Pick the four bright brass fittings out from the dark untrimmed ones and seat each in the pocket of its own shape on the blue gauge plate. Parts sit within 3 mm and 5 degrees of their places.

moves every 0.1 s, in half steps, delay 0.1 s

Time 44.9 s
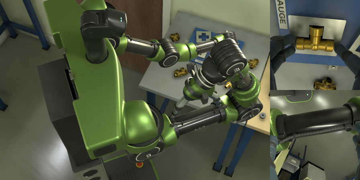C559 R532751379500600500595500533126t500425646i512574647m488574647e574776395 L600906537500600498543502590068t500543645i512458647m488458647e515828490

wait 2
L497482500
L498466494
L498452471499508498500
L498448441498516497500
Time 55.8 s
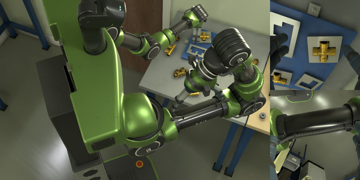C559 R532741379500600500595500533126t500425646i512574647m488574647e574766395 L561897572502600499522501598091t500555645i512447647m488447647e493829501

L371504447504540509500
L375508449504538509500
L385514452504536509500
L404514460503528508500
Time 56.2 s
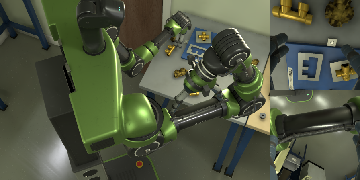C559 R531741379500600500595500533126t500425646i512574647m488574647e574766395 L540898564497600502543499590091t500555645i512447647m488447647e475842487

L423514468502520506500
L449510479
L470506488500506503500
L485502494
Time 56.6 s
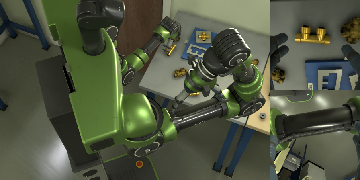C559 R531741379500600500595500533126t500425646i512574647m488574647e574766395 L527900559494600504553500585091t500555645i512447647m488447647e464845478

hold
hold
hold
L499512498t500498500i500502500m500502500
L499526498498498501500t500496500
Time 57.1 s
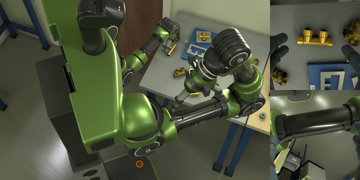C559 R532741379500600500595500533126t500425646i512574647m488574647e574766395 L526900559494600504554500584091t500555645i512447647m488447647e463846477

L500542497t500498500
L502550499499498498500t500496500i500503500m500502500
L499544498m500502500
L499530498t500495500i500504500m500504500
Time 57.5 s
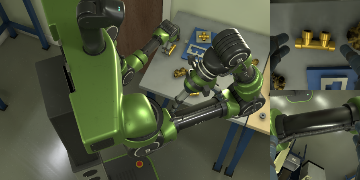C559 R532741379500600500595500533126t500425646i512574647m488574647e574766395 L527906559493600503553501585086t500552645i512449647m488448647e463846478

L499516498t500495500i500504500m500504500
Lt500495500i500504500m500504500
Lt500499500i500504500m500504500
Lt500501500i500505500m500504500
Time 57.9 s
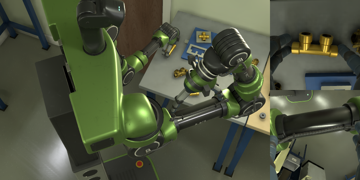C559 R532741379500600500595500533126t500425646i512574647m488574647e574766395 L527911559494600503553501585077t500547645i512453647m488452647e464845478

Lt500501500m500499500
Li500505500m500499500
Li500505500
Li500505500
Li500505500
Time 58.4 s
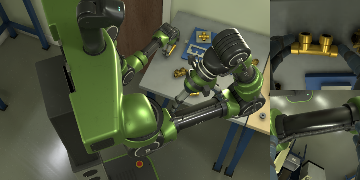C559 R532741379500600500595500533126t500425646i512574647m488574647e574766395 L527911559494600503553501585074t500548645i512460647m488453647e464846478

Li500505500
Li500505500
Li500505500
Lt500499500i500501500
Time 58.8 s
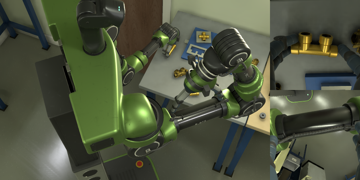C559 R532741379500600500595500533126t500425646i512574647m488574647e574766395 L527911559494600503553501585072t500548645i512465647m488453647e464846478

Lt500494500i500504499m500504500
Lt500488499i500508498m500508499
Lt500485499i500511498m500511500
hold
Lt500485499i500513498m500511500
Lm500511499
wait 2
L499480498500498500500
L499460498500492500500
L500430500502470499500
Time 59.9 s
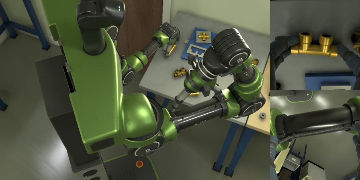C559 R532741379500600500595500533126t500425646i512574647m488574647e574766395 L527910559494600503552501585067t500545645i512466647m488455647e464846478

L502406499500444497500
L516396498502418496500
L534400494502400496500
L560424492502390496500
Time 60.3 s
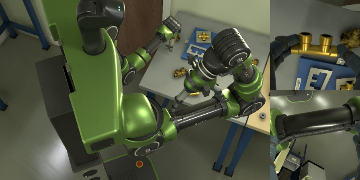C559 R531741379500600500595500533126t500425646i512574647m488574647e574766395 L528895558495600501522500598067t500545645i512466647m488455647e465845479

L581450491500386497500
L597472489500386497500
L604484488499388498500
L603490487500392500500
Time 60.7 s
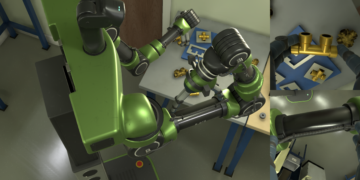C559 R532741379500600500595500533126t500425646i512574647m488574647e574766395 L542888557498600498457501590067t500545645i512466647m488455647e480840488

L600492486498400501500
L589492487498418501500
L573492490498438501500
L547494492500460500500
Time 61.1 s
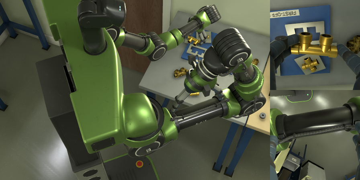C559 R532741379500600500595500533126t500425646i512574647m488574647e574766395 L559888555499600496416501554067t500545645i512466647m488455647e500826498

L528494494500478500500
hold
hold
hold
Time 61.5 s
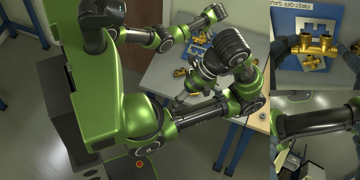C559 R532741379500600500595500533126t500425646i512574647m488574647e574766395 L564887554499600496409501542067t500545645i512466647m488455647e508818502

hold
L499498498
R498510497e500516500 L499506498e504506502
R498526497e500532500 L498522497e504522502
R498544497e499550498 L496540498e504538502
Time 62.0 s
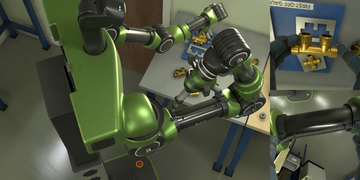C559 R532741379500600500595500533126t500425646i512574647m488574647e574766395 L564888554499600496409501542067t500545645i512466647m488455647e509818502

R498556497e499562498 L498554497e505544504
R498562497e499568498 L499558498e505546504
R498558497e499564498 L499554498e505548504
R498544497e500550500 L498540497e501550502
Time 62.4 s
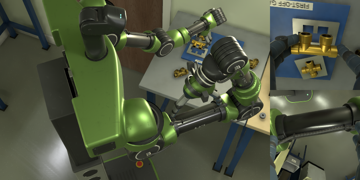C559 R532750379500600500595500533126t500425646i512574647m488574647e574775395 L564896554499600496409501542067t500545645i512466647m488455647e509826502

R498524497 L496522498e501532502
hold
R495502496
hold
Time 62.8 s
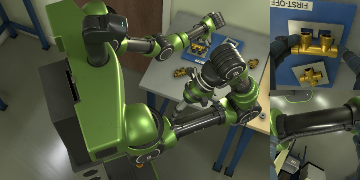C559 R532756379500600500595500533126t500425646i512574647m488574647e574780395 L564902554499600496409501542067t500545645i512466647m488455647e509833502

hold
hold
L499500496
L499504496499498498500
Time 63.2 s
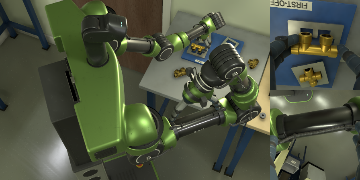C559 R531756379500600500595500533126t500425646i512574647m488574647e574781396 L564902554499600496409501542067t500545645i512466647m488455647e509833502

L499510496
L498512497
L498512497
L498508497502500499500
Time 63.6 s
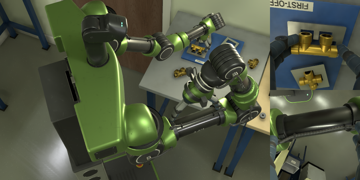C559 R531756379500600500595500533126t500425646i512574647m488574647e574781396 L564904554500600495409502542067t500545645i512466647m488455647e509832502

L498506497
L498504497
hold
hold
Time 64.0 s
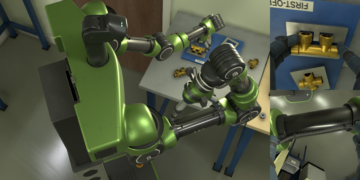C559 R531756379500600500595500533126t500425646i512574647m488574647e574781396 L564906554500600496409502542067t500545645i512467647m488455647e509832502

hold
hold
L496494498
L496490498
hold
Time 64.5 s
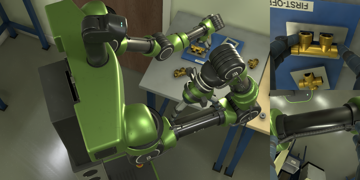C559 R531756379500600500595500533126t500425646i512574647m488574647e574781395 L564906554500600495409502542067t500545645i512467647m488455647e509832502

L496494498
L498500497
L498502497
L499502498
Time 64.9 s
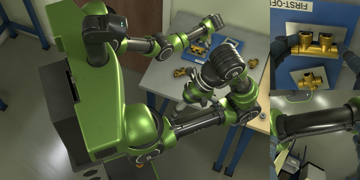C559 R531756379500600500595500533126t500425646i512574647m488574647e574781395 L564906554500600496409502542067t500545645i512467647m488455647e509833502

hold
hold
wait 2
L498496497t500493500i500506499m500505500
Lt500501500i500501500m500500501
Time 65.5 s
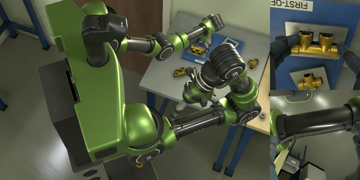C559 R531756379500600500595500533126t500425646i512574647m488574647e574781396 L564906554500600496409502542067t500545645i512466647m488455647e509832502

Lt500501500i500498500m500498500
Lt500502500i500497500m500497500
Lt500503500i500495500m500496500
Lt500507500i500489500m500494500
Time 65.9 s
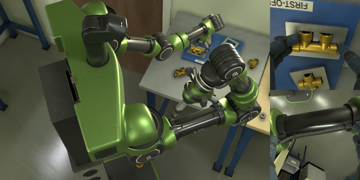C559 R531756379500600500595500533126t500425646i512574647m488574647e574781396 L564906554500600496409502542072t500548645i512464647m488452647e509832502

Lt500505500i500487500m500497500
Lt500501500m500500499
hold
Lm500501500
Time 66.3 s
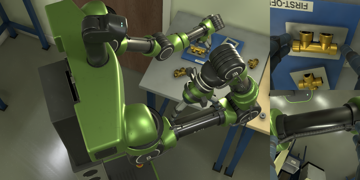C559 R531756379500600500595500533126t500425646i512574647m488574647e574781395 L564906554500600496409502542084t500552645i512452647m488450647e509832502

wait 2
L496482498
L498468497502498499500t500495500i500504500m500504500
L496456491510492487500m500510500
L492454483522486473500t500495500i500504500m500505500
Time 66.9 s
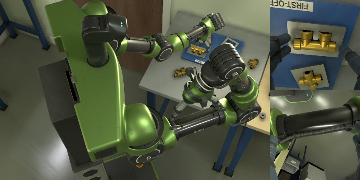C559 R532756379500600500595500533126t500425646i512574647m488574647e574781395 L564903554501600496409502541080t500549645i512453647m488452647e508833502

L486458468533478454500t500495500i500505500m500505500
L482464456539472440500t500495500i500505500m500503500
L478470439532460433500t500499500i500500499m500501500
L476472420518446431500t500495500i500503500m500504500
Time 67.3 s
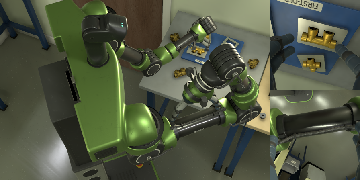C559 R531756379500600500595500533126t500425646i512574647m488574647e574781396 L563897549526595516407520531068t500543645i512458647m488458647e494847491

L474474407496432435500t500499500i500501500m500501500
L473478399476424443500t500494500i500505500m500504500
L473484399459420450500t500500501i500501500m500500499
L476492400449420456500t500501500m500500499
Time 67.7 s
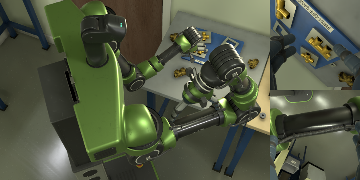C559 R531756379500600500595500533126t500425646i512574647m488574647e574781395 L559892534550581530416554494062t500540645i512460647m488461647e475858478

L475498401442420461500t500502500m500499500
L475502401438420465500
L475508401435420471500
L476514400433422478500
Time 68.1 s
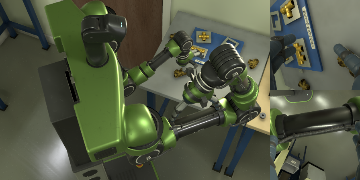C559 R532756379500600500595500533126t500425646i512574647m488574647e574781395 L556892518554579529445559441064t500541646i512460647m488460646e464861472

L479520400433422491500
L479524400432422504500
L483526409439430526500
L489526423449442549500
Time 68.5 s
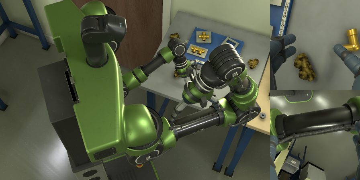C559 R531756379500600500595500533126t500425646i512574647m488574647e574781395 L552895501545587521484531406064t500541646i512460647m488460647e456862467

L493522438459456559500
L494518449470466553500
L492512463482476539500
L493506478489486526500
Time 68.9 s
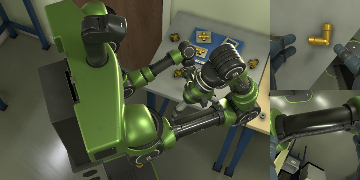C559 R532756379500600500595500533126t500425646i512574647m488574647e574781395 L550900491512599507504507400064t500541646i512460647m488460647e464861470

L494500489495494514500
L496500495
hold
hold
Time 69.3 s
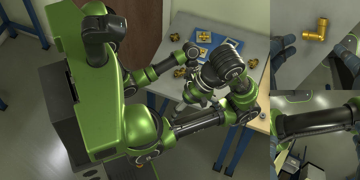C559 R531756379500600500595500533126t500425646i512574647m488574647e574781395 L549900489503600505508505400064t500541646i512460647m488460647e467861471

hold
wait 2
L498498501
L498500501
hold
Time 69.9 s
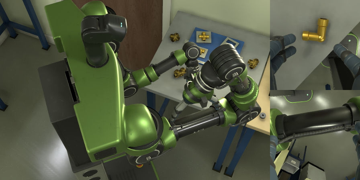C559 R531756379500600500595500533126t500425646i512574647m488574647e574781395 L549900489503600505508504400064t500541646i512460647m488460647e468861471

hold
hold
L498512501500502503500
L501526504499502506500
L501542504498502507500
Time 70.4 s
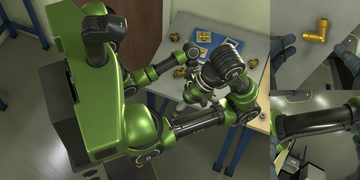C559 R531756379500600500595500533126t500425646i512574647m488574647e574781395 L549901489503600505507504400064t500541646i512460647m488460647e468860471

L500550503t500496500i500504500m500504500
L498544501t500495500i500505500m500505500
L497530500t500495500i500505500m500505500
L499516498t500495500i500505500m500505500
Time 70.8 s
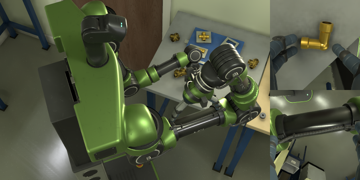C559 R532756379500600500595500533126t500425646i512574647m488574647e574781395 L550909490500600504506504400057t500538646i512463647m488463647e469860472

L499506498t500495500i500505500m500505500
Lt500495500i500505500m500505500
Lt500495500i500505500m500505500
Lt500499500i500501500m500501500
Lt500495499i500503499m500503499
Lt500491498i500506499m500506499
Lt500489497i500508498m500508498
